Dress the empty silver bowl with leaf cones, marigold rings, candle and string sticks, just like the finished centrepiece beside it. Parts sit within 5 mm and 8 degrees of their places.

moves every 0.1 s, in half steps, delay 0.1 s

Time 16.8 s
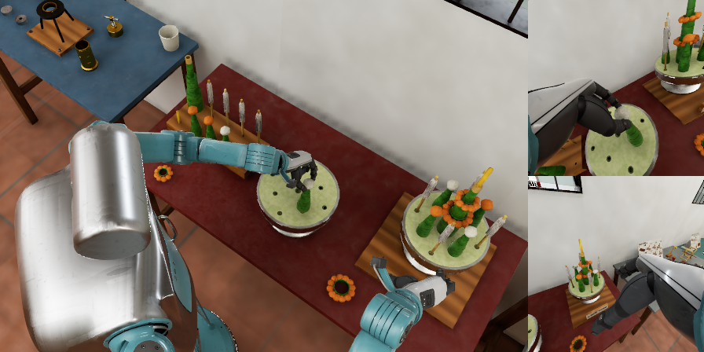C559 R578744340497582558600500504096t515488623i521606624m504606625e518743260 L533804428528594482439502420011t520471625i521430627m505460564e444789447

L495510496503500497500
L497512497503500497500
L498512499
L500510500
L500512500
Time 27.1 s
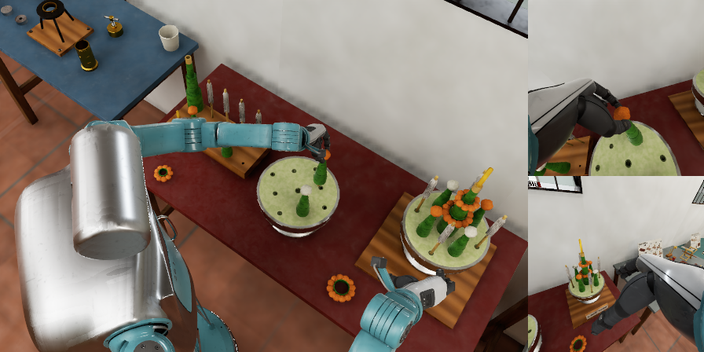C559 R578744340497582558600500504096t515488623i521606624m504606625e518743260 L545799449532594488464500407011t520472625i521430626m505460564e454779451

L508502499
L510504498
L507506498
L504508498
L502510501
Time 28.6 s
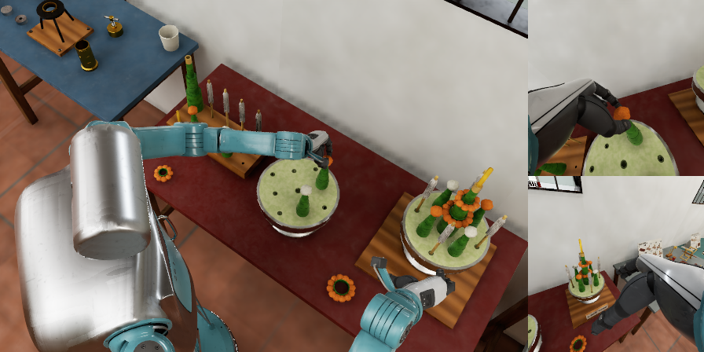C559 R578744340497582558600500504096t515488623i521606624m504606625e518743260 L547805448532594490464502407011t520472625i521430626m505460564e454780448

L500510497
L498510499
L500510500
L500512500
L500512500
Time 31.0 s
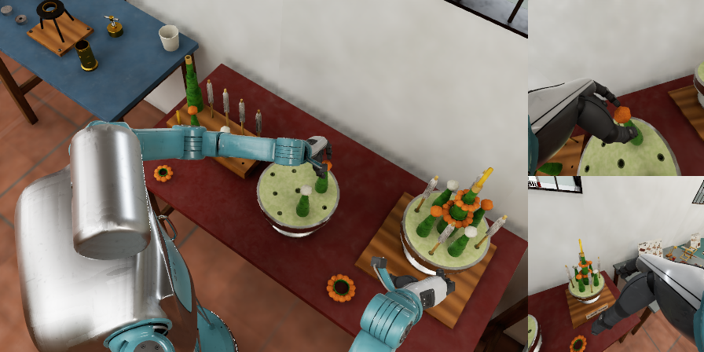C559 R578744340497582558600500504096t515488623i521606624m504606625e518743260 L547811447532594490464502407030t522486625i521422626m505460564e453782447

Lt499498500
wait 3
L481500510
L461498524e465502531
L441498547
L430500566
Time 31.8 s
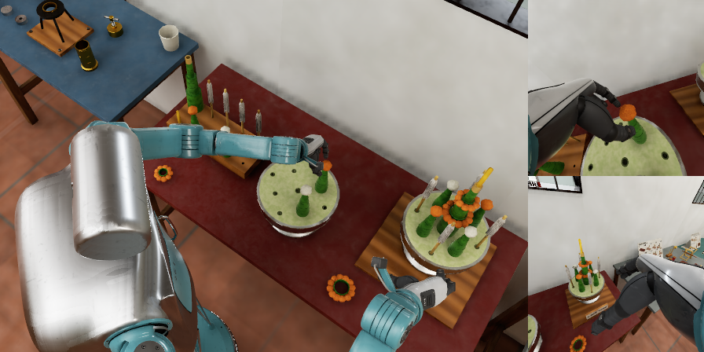C559 R578744340497582558600500504096t515488623i521606624m504606625e518743260 L540810452532594490464503407029t522485624i521422626m505460564e446783452

L425500578499498502500
L426500584497496500500
L427500585498496499500e416480552
L426500587498496499500e414472550
L426500587498496499500e417466545
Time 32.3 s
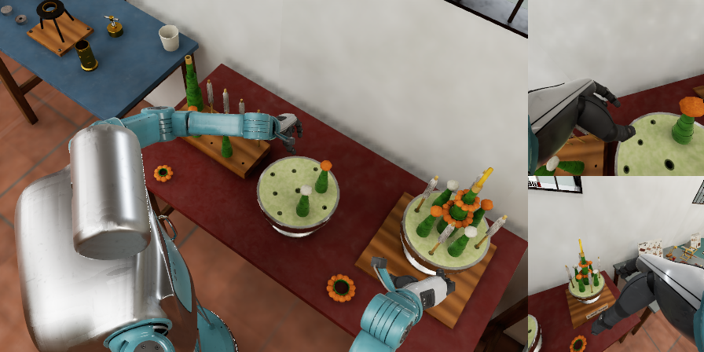C559 R578744340497582558600500504096t515488623i521606624m504606625e518743260 L521811474533594490467502406029t522485624i521422626m505460564e425779466

L424500585499496502500
L424500585499496502500
L426502587498496499500
L427504585498496499500
L434506580498496499500
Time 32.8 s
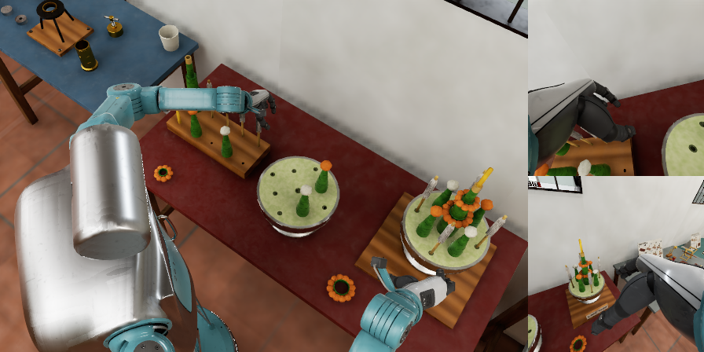C559 R578744340497582558600500504096t515488623i521606624m504606625e518743260 L502811496534594490470500405029t522485624i521422626m505460564e404768474

L447512565
L464518548500498500500e474472509
L487534528e494498500
L505546510
L514550499
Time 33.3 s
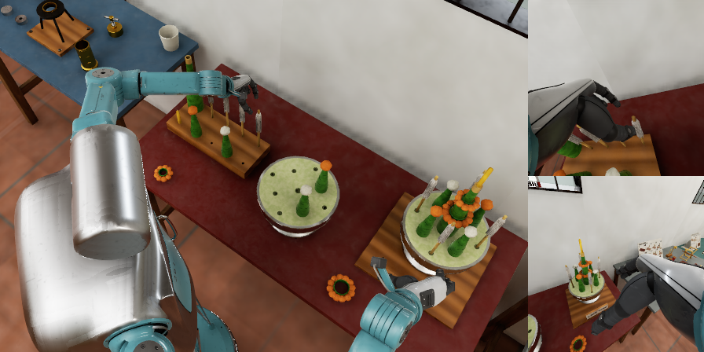C559 R578744340497582558600500504096t515488623i521606624m504606625e518743260 L494818507534593490471500404029t522485624i521422626m505460564e399764475

L515544495
L512534495
L508522497
L504512498
hold
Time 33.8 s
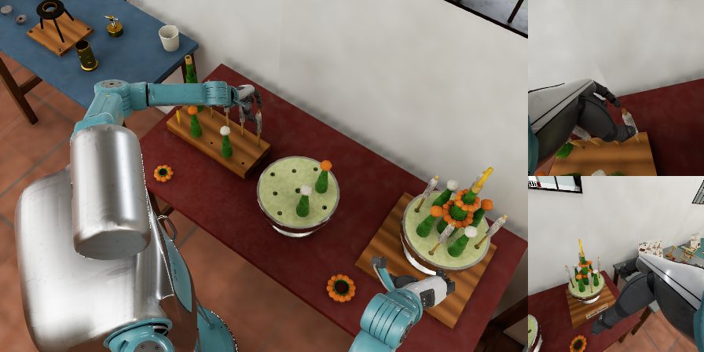C559 R578744340497582558600500504096t515488623i521606624m504606625e518743260 L497825506534593490471500404029t522485624i521422626m505460564e402771473

L500502500
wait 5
L500498500
hold
hold
hold
L503506500
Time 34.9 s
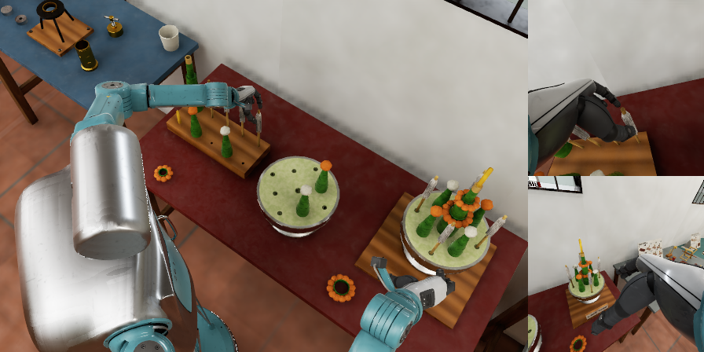C559 R578744340497582558600500504096t515488623i521606624m504606625e518743260 L497826506534593490472500404029t522485624i521422626m505460564e402771472

L506514500
L506518500
L504516498
L503510500
hold
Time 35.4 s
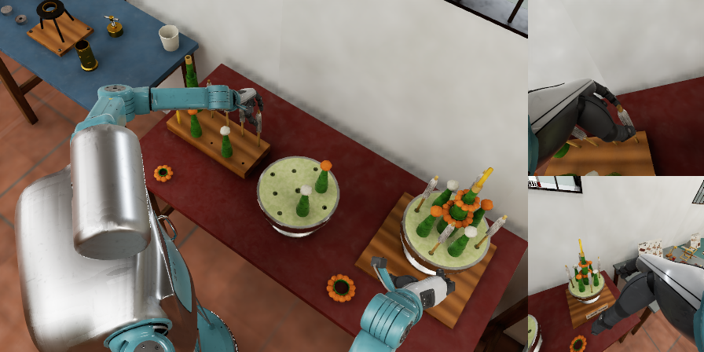C559 R578744340497582558600500504096t515488623i521606624m504606625e518743260 L498829506534593490472500404029t522485624i521422626m505460564e403773471

hold
hold
Lt499484500i501509500
Lt498486501i502507501
Lt499486500i501507501
Lt500489500i500507501
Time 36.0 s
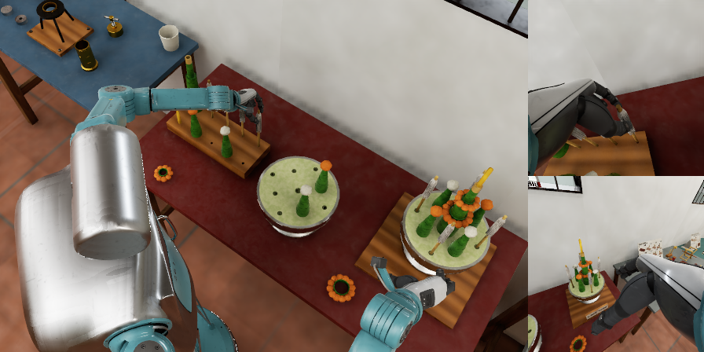C559 R578744340497582558600500504096t515488623i521606624m504606625e518743260 L498829506534593490472500404012t520472625i522429627m505460564e404773471

hold
Li499508500
Li499510499
Li499509498
Li499509497
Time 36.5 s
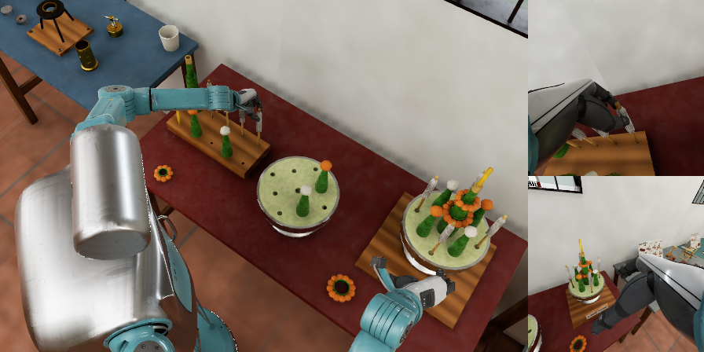C559 R578744340497582558600500504096t515488623i521606624m504606625e518743260 L498829506534593490472500404001t521466625i521441627m505460564e404773471

Lt500498499i499512496
Lt500496498i500514495
hold
Lt500491497i500511496
L500490500t501486495
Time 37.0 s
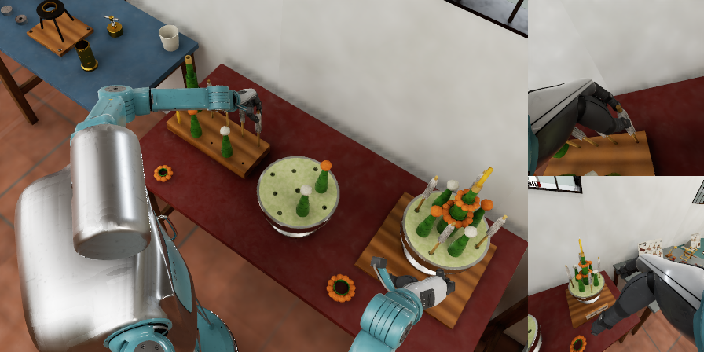C559 R578744340497582558600500504096t515488623i521606624m504606625e518743260 L498829506534593490472500404002t520470625i522446625m505460564e404773471

L500472500
L500454500
L500444500
L510436495
L525432487
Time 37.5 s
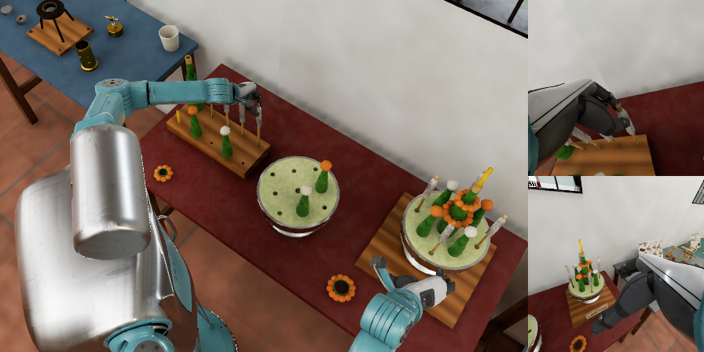C559 R578744340497582558600500504096t515488623i521606624m504606625e518743260 L499816505534593490472500404001t520468624i523445625m505460564e403768474

L546430477500502500500
L567432465500504500500
L579434460499508502500
L583436458500508500500
L583438458500508500500
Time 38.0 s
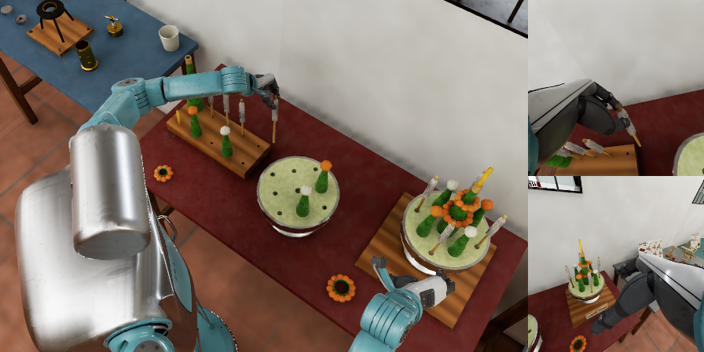C559 R578744340497582558600500504096t515488623i521606624m504606625e518743260 L515800497533594488467500405001t520468624i523445625m505460564e419770473

L583440455500510500500
L584442451500510500500
L585448447500510500500e588482478
L585456441501510498500
L583464437500510497500
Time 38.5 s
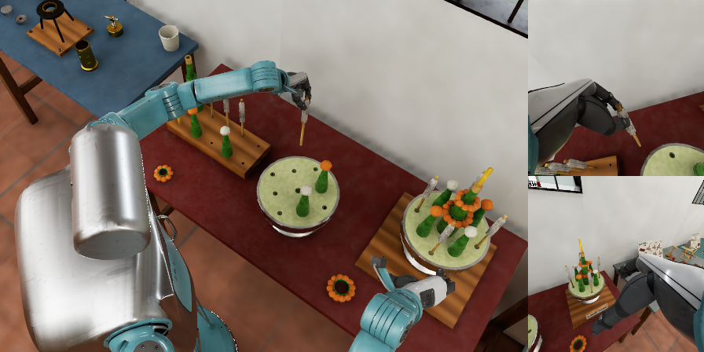C559 R578744340498582558600500504096t515488623i521606624m504606625e518743260 L539785482532594486459500409001t520468624i523445625m505460564e442767468

L581476430498510499500
L579488423500510500500
L573498415500510500500
L566504411501508498500
L554508407501508498500
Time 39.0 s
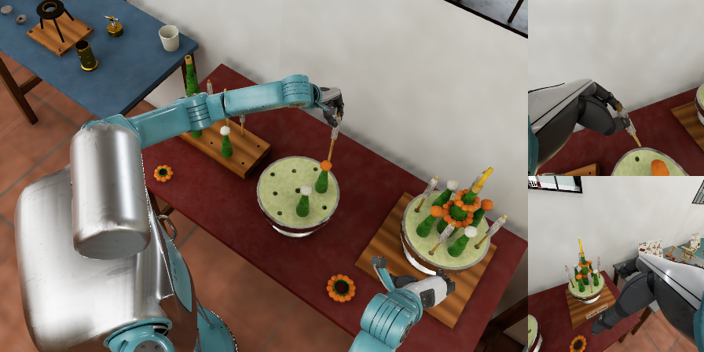C559 R578744340497582558600500504096t515488623i521606624m504606625e518743260 L557783463531594483452500412001t520468624i523445625m505460564e461764456

L542512399500510500500e538502456
L519514401500510500500e523510467
L493516410500508500500e504522477
L466518423498506499500e484532491
L441516436498506499500
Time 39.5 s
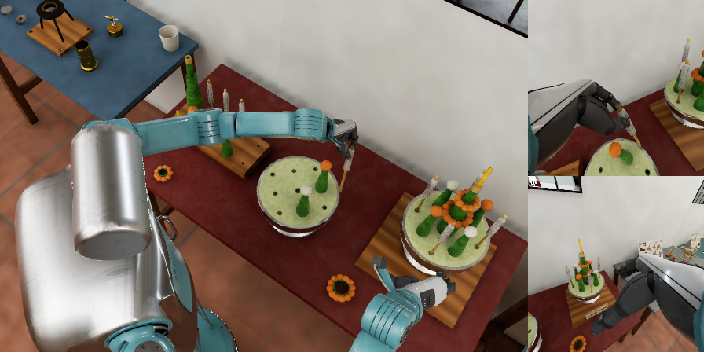C559 R578744340497582558600500504096t515488623i521606624m504606625e518743260 L559787439530593481445500416001t520468624i523445626m505460564e465768448

L437516457
L450512475
L468508491
L481504497
L490502499
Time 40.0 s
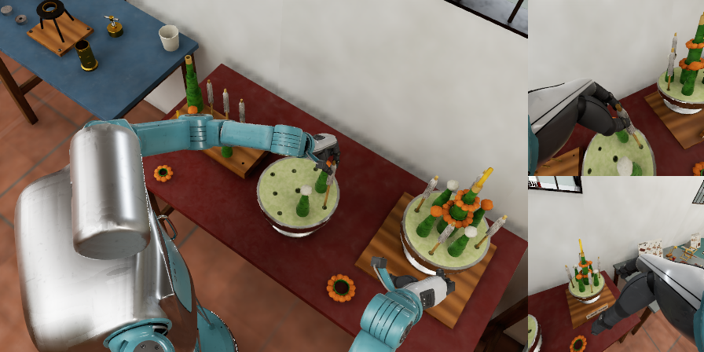C559 R578744340497582558600500504096t515488623i521606624m504606625e518743260 L548790433530593480444500417001t520468624i523445626m505460564e458774450

L496500499
hold
hold
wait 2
L502500501
L506502502
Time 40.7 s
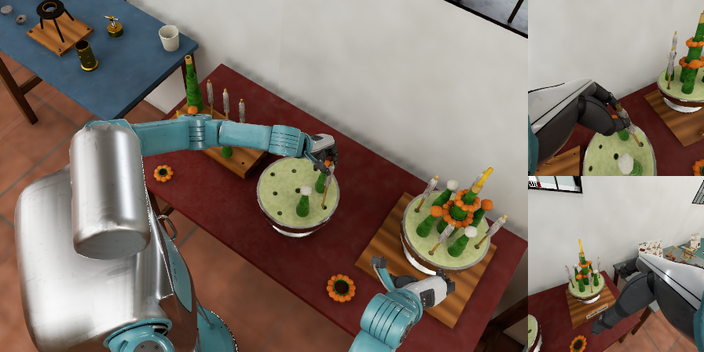C559 R578744340497582558600500504096t515488623i521606624m504606625e518743260 L548790433530593480444500417001t520468624i523445626m505460564e458775450

L509504502
L509506502
L506508502
L503510500
L500512500
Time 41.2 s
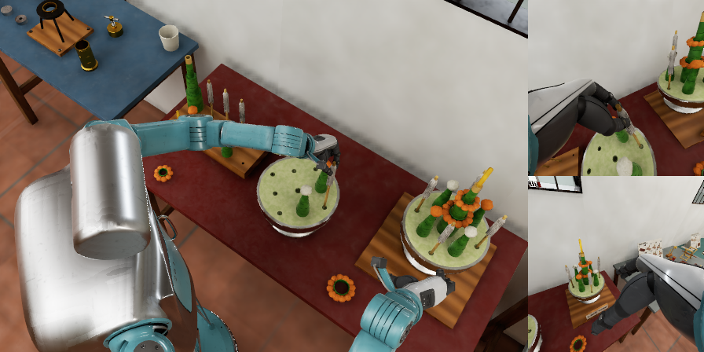C559 R578744340497582558600500504096t515488623i521606624m504606625e518743260 L549791433530593480444500417001t520468624i523445626m505460564e458775450

L500512500
L500512500
L500512497502500501500
L501512496
L500510494503500500500
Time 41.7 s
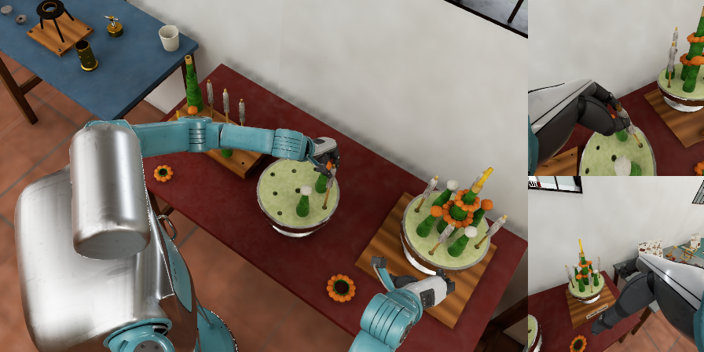C559 R578744340497582558600500504096t515488623i521606624m504606625e518743260 L549795433529594481444500417001t520468624i523445626m505460564e458776449

L500510494503500500500
L500510494503500500500
L500512497
L500512497
L498512499
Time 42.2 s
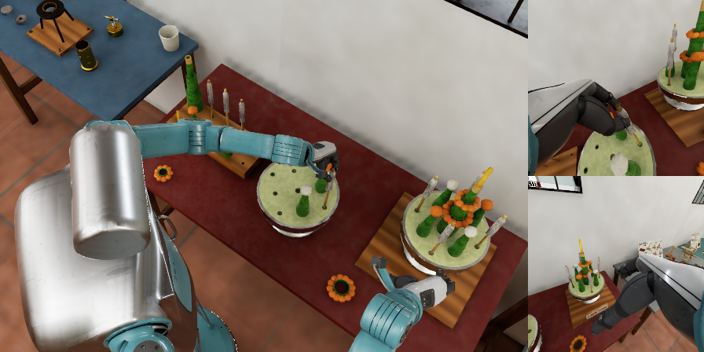C559 R578744340497582558600500504096t515488623i521606624m504606625e518743260 L549797432529594482444502417001t520468624i523445626m505460564e457777448

L498512499
L498512499
L500512500
L500512500
L500512500
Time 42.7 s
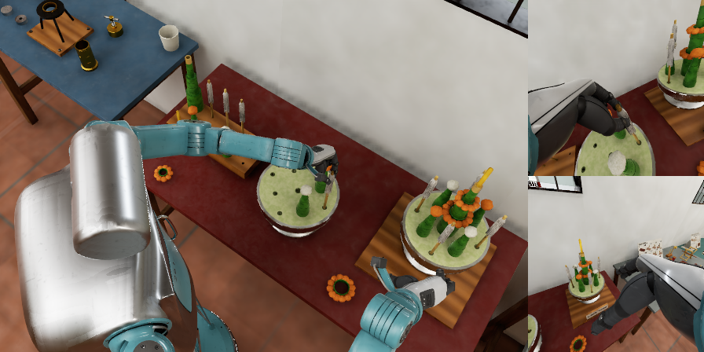C559 R578744340497582558600500504096t515488623i521606624m504606625e518743260 L549801431529594482444502417001t520468624i523445626m505460564e456778448

L500510500
L500510500
L500510500
hold
hold
